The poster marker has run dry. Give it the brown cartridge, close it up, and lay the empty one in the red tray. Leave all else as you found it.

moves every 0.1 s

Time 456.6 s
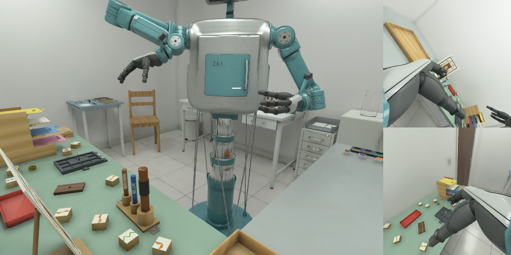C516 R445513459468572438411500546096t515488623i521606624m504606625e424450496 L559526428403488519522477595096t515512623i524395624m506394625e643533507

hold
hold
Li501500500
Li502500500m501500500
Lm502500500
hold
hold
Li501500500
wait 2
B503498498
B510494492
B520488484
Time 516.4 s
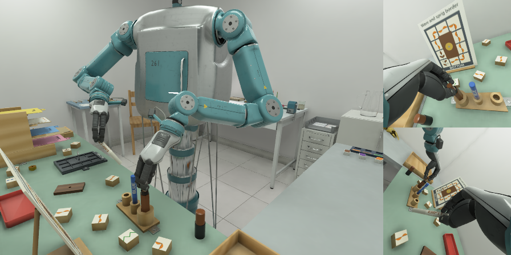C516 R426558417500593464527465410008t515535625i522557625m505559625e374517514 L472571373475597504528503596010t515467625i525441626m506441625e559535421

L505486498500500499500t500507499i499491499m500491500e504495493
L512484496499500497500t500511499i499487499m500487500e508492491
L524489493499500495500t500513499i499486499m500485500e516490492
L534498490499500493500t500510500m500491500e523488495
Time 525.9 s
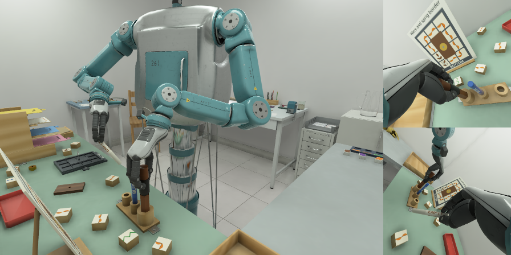C516 R426558417500593464527465410008t515535624i521557625m505559625e374517514 L470570372500600500546500589018t516473624i524440625m506438625e548536417

L500501501500555500500
L500501502500554500500
L501501501501554500500
L501501501501554500500
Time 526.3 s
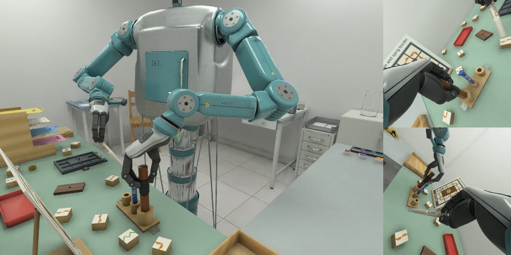C516 R426558417500593464527465410008t515535624i521557625m505559625e375517514 L470570373501600500595499531018t516472624i524440625m506438624e561524404

L501501500501553501500
L501501500500552501500
L501501500500553500500
L501501501500555500500t499484495
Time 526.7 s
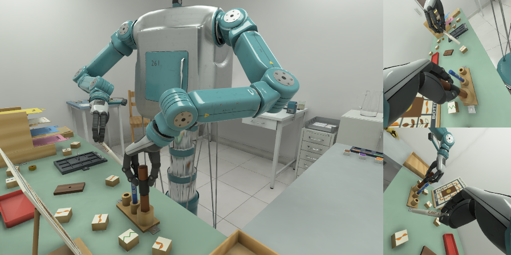C516 R426558418500593464527465410008t515535624i521557625m505559625e375517514 L471570373500600499590499456018t517472624i524440625m506438624e555515393

L501501501501555500500
L501501501501555500500
L501501501500555499500
L501501500500555499500e446482491
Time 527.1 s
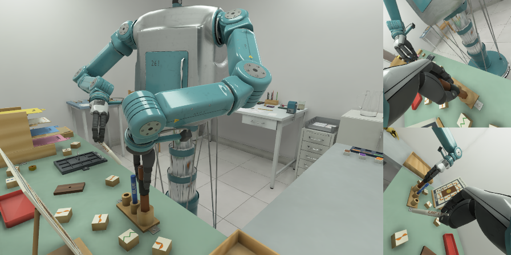C516 R426558417500593464527466410008t515535624i521557625m505559625e375517514 L471570373499600499532500405018t516473624i524440625m506438624e535511387

L500501500500555499500
L500501500500553499500
L500500500500544499500t498484495
L500500500500532500500
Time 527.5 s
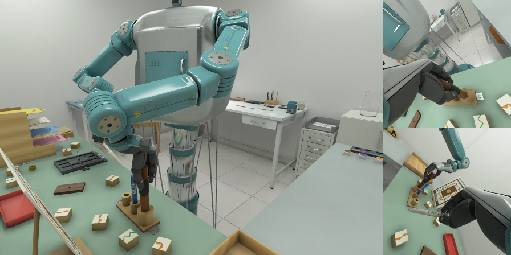C516 R426558417500593464527466410008t515535624i521557625m505559625e375517514 L471570373500600500465500406018t516473624i524440625m506438624e516504387

L500501501500518500500
L500501501
hold
hold
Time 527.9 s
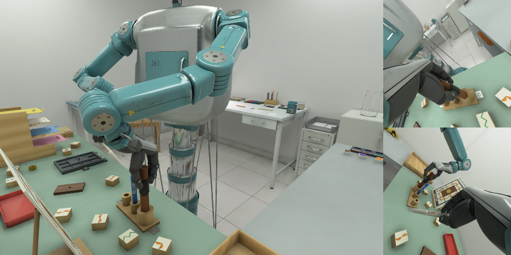C516 R426558417500593464527465410008t515535624i521557625m505559625e374517514 L471570373500600500456500410018t516473624i524440625m506438624e514504388

L499500500500499500500t499491498i499503499m500505498
L498499500500498500500t500499500i500501500m500501500
L499499500500497500500t500501500i500499500m500499500
L499499500500494500500t500501500i500498500m500499500
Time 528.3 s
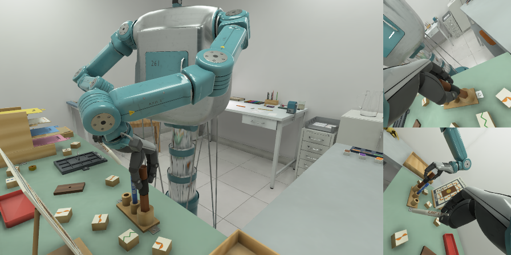C516 R426558417500593464527465410008t515535624i521557625m505559625e374517514 L471570373500600500459500409022t516475624i524439625m506437625e514504387

L500500500500485500500t500502500i500498500m500498500
Rt501511497m500498499 L500500500500475500500t500502500i500497500m500497500
L500500500500463500500t500503500i500497500m500496500e530507496
L500500500500453500500t500502500i500494500m500496500
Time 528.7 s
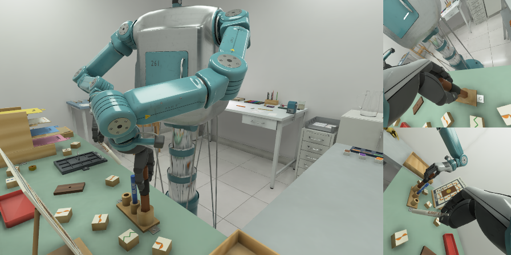C516 R426558417500593464527465410008t515535624i521557625m505559625e374517514 L471570373500600499501499400027t516477624i524436625m506433625e521506386

L501500499501447501500t499500500m500497500
L501500500501446501500i500496500m500498500
L500500500500446501500i500498500
L500500500500447501500m500499500e552508512
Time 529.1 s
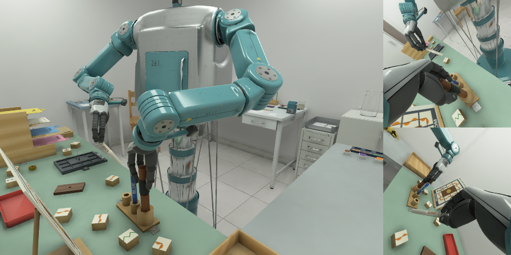C516 R426558417500593464527465410008t515535624i521557625m505559625e374517514 L471570372500600499572499430031t515477624i524431625m506431625e543512389

L500500500500447501500i500499500
L500500500500447501500
L500500500500447501500e532511520
L500500500501448501500e521519525
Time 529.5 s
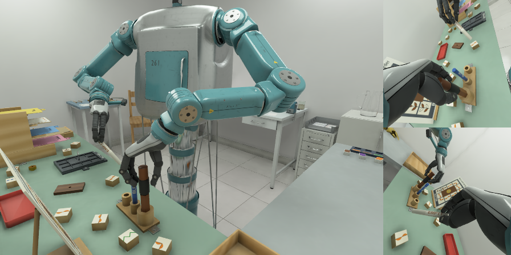C516 R426558417500593464527465410008t515535624i521557625m505559625e375516514 L471570372501600500600499500031t515477624i524430625m506430625e560515395

L499500500500448501500
L499500501500447501500
L500499500500446501500
L500500499500446500500
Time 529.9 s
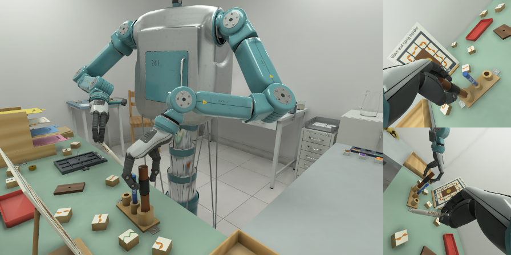C516 R426558417500593464527466410008t515535624i521557625m505559625e375516514 L471570372499600500572500570031t515477624i524430625m506430625e560526407

L500501499500446500500
L500501500500446500500
L500500501500446499500
L500501502501446499500e444512518
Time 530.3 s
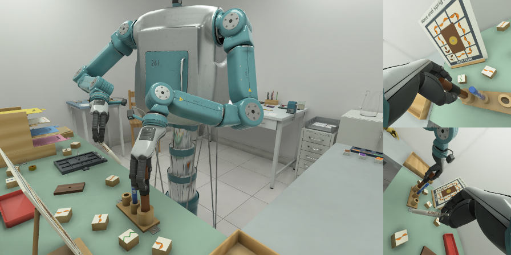C516 R426558417500593464527466410008t515535624i521557625m505559625e375517514 L471570372498600500501500600031t515477624i524430625m506430625e543537419

L499501501501446499500
L499501501500447499500e444498508
L499500502500457498500
L499499502501470499500e465495507
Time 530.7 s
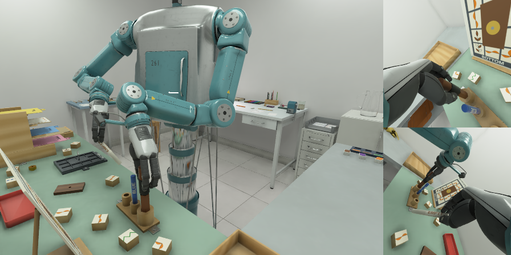C516 R426558417500593464527466410008t515535624i521557625m505559625e375517514 L471570372499600499438500578031t515477624i524430625m506430625e522538423

L500500501501484499500
hold
Rt503511497
L499500501500500500500
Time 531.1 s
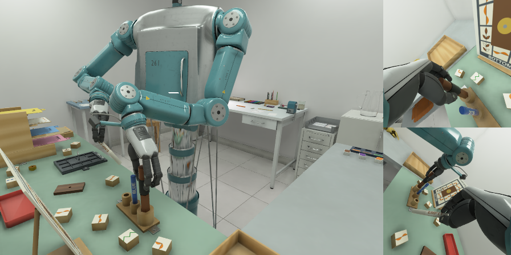C516 R426558417500593464527465410008t515535624i521557625m505559625e375517514 L471570372500600500431500572031t515477624i524430625m506430625e517537425

hold
hold
L500500500500501500500t500496500i500504500m501504500
L500500500500502500500
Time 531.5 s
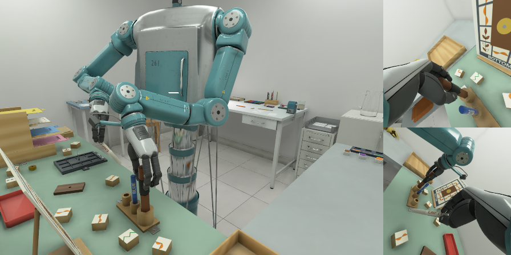C516 R426558417500593464527465410008t515535625i521557626m505559625e375517514 L471570372500600500431500572028t515475624i524432625m506432625e516537425

L500500500500503500500t500496500i500504500
L500500500500503500500t500496500i500504500m500504500
L500500500500502500500i500504500m500504500
L500500500500503500500t500501500i499500500m500504500
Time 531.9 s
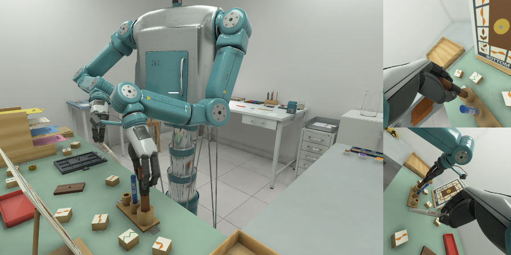C516 R426558417500593464527465410008t515535625i521557626m505559625e375517514 L471570372500600500434500575022t515473624i524436625m507436625e517537425

L500501500500510500500t500496499i499501499m500501499
L500501500500520500500t501488497i499504498m499503498
L500500499500534500500t502481495i499508498m499505498
L500500499500547500500m499507498
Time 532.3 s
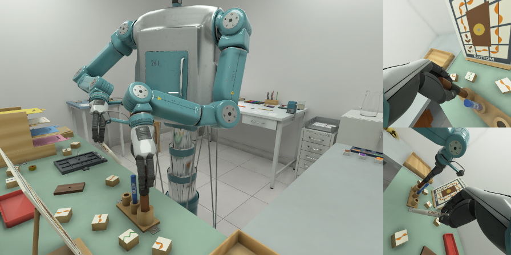C516 R426558417500593464527465410008t515535625i521557626m505559625e375517514 L471570372500600500466500594019t516470624i524435625m506436625e526539424

L501500499500553500500t501484495i499509498
L500500500500554500500t500484495m500507497e557491481
L500500500500554500500
L500500500500555500500i499509497
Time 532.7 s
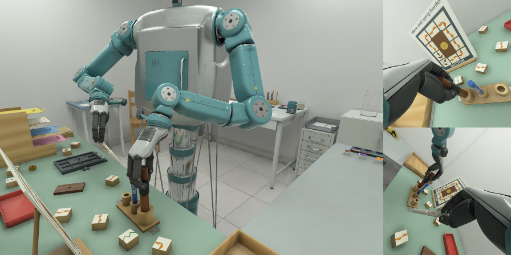C516 R426558417500593464527465410008t515535625i521557626m505559625e375517514 L471570372501600499543500590019t516470624i524436625m506437625e548536416

L500500500500555501500
L499500500501554501500
L499500500501553500500
L500500500501552500500
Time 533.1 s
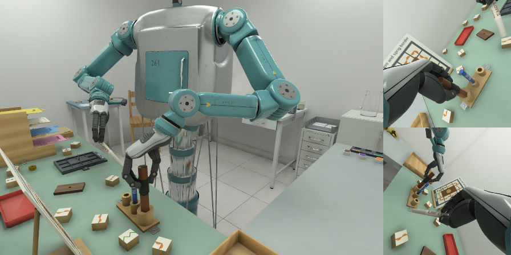C516 R426558417500593464527465410008t515535625i521557626m505559625e375517514 L471570373501600499595499533019t516470624i524436625m506437624e562523403

L500500500501551500500
L500500500500551500500
L500500500500553501500
L500500500501554501500
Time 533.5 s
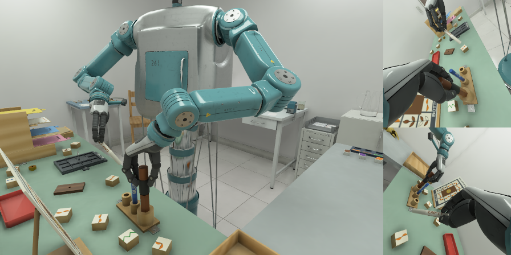C516 R426558417500593464527465410008t515535625i521557626m505559625e375517514 L471570372500600499591500459018t516470624i524436625m506437624e556514393

L499500501501555500500
L499500501500555500500
L500500501499555500500
L500501501499555500500
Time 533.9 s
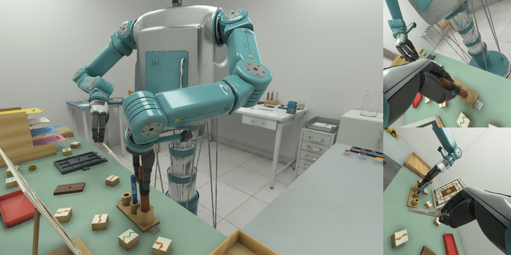C516 R426558417500593464527466410008t515535625i521557626m505559625e375517514 L471570372499600500534500406019t516470624i524436625m506437624e535510387

L500501501499554499500
L500500501499553499500
L500500500500545499500
L500500500500532499500
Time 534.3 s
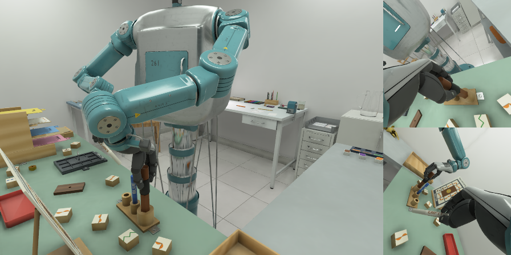C516 R426558417500593464527466410008t515535625i521557626m505559625e375517514 L471570372500600501466501406019t516470624i524436625m506437624e516505387

L501500500499518499500
L501500500499507500500t499484495
hold
hold
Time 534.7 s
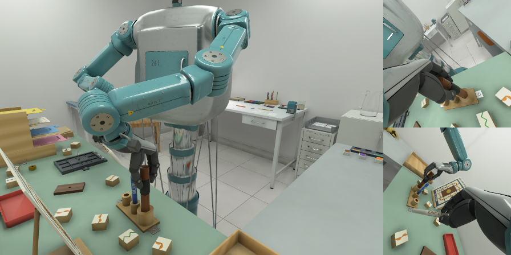C516 R426558417500593464527465410008t515535625i521557626m505559625e375517514 L471570372500600500456500410019t515470624i524436625m506437624e513504388

L500501500500499500500t500490497i499505499m500504499
L500501500500498500500t500498500i500501500m500501500
L500500500500497500500t501501500i500499500m500499500
L500500500500494500500t501501500i500499500m500499500
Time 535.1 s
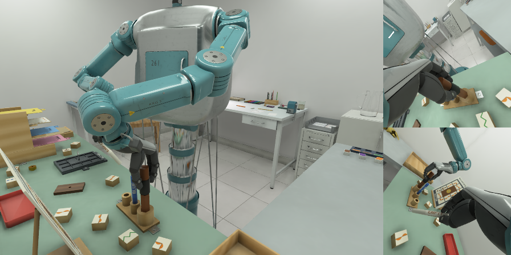C516 R426558417500593464527465410008t515535625i521557626m505559625e375517514 L471570372500600500459500409022t515472624i524435625m506436625e513504388

L500500500500485500500t500501500i500498500m500498500
L500500500500475500500t500502500i500497500m500497500
L500501500500463500500t500503500i500497500m500497500
L500501500500452500500e543511497
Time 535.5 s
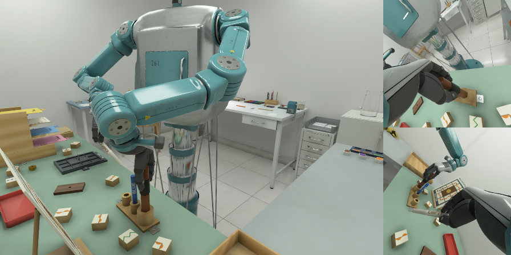C516 R426558417500593464527465410008t515535625i521557626m505559625e375517514 L471571373500600499501499400027t515475624i524432625m506432625e520507387

L500500500500447501500
L500500500501447501500t500501500m500499500
L500500500501447501500i500499500m500498500
L500500500500446501500
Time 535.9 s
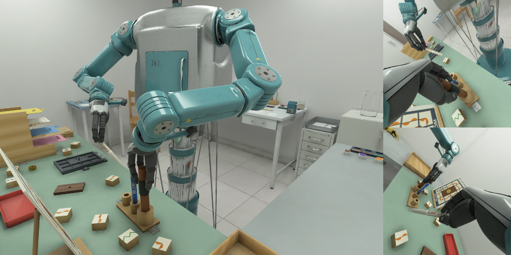C516 R426558417500593464527465410008t515535625i521557626m505559625e375517514 L471571372500600500572499430030t515476624i524431625m506431625e542512389

L500500500500446501500
L500500500500447501500
L500499501500448501500
L499499501501449501500e521516524
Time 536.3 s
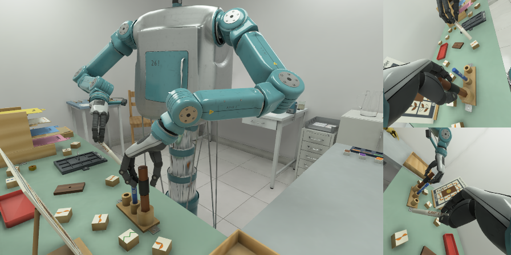C516 R426558417500593464527465410008t515535625i521557626m505559625e375517514 L471570372500600499600500500030t515476624i524431625m506430625e560516396

L499500501501448501500
L500501500500447500500
L500500499500446500500e485533533
L500500499500445500500
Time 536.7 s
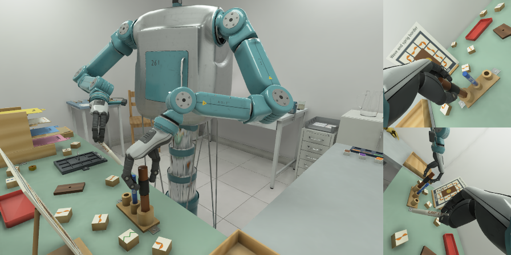C516 R426558417500593464527466410008t515535625i521557626m505559625e375516514 L471570372500600500572500570030t515476624i524431625m506430625e560527408

L500501500500445500500
L500501500500446500500
L500501500500446499500
L500501501500446499500e446509515
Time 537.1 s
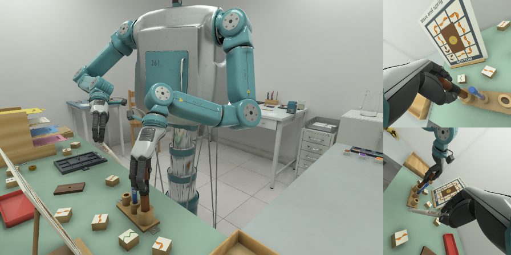C516 R426558417500593464527466410008t515535625i521557626m505559625e375516514 L471570372498600500501500600030t515476624i524430625m506430625e542538421

L500501502501446499500
L500500501501448499500e445497507
L499500502501457499500
L499500502500469498500
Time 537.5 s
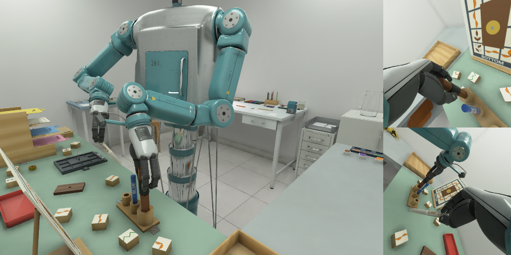C516 R426558417500593464527466410008t515535625i521557626m505559625e375517514 L471570372499600500438500578030t515476624i524430625m506430625e521538425

L499500502500484499500
hold
L500500500
L500500500501500499500
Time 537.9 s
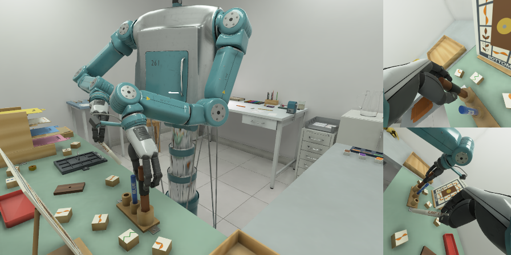C516 R426558417500593464527465410008t515535625i521557626m505559625e375516514 L471570372499600499431500572030t515476624i524430625m506430625e517537426

hold
L500500500500500500500
Lt500495500i499504500m500504500
L500500500500501500500
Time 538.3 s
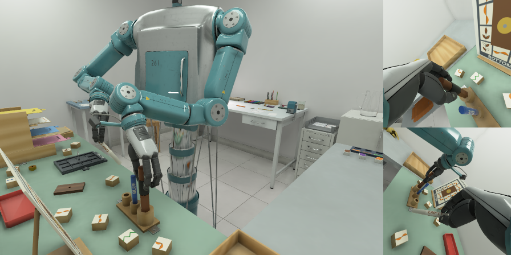C516 R426558417500593464527465410008t515535625i521557626m505559625e375516514 L471570372500600500431500572027t515474624i524432625m506432625e516537425

L500500500500502500500t500495500i500504500m500504500
L500500500500503500500t500496500i500504500m500504500
L500500500500503500500t500501500i500499500m500504500
L500500500500502500500i500499500m500504500
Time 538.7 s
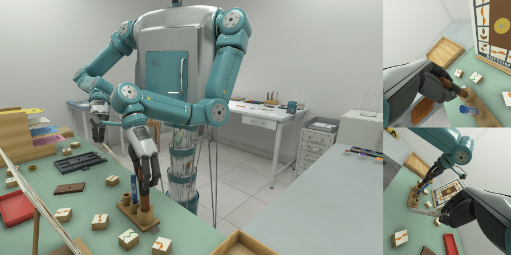C516 R426558417500593464527465410008t515535625i521557626m505559625e375516514 L471570372500600500434500575023t515473625i524434625m506436625e517537425

L500501500500506500500t500496499i500502500m500501500
L500501500500513500500t501488497i499506499m500502499
L500500500500525500500t501487497i499507499
L500500500500540500500t501490498i499505499e542504491
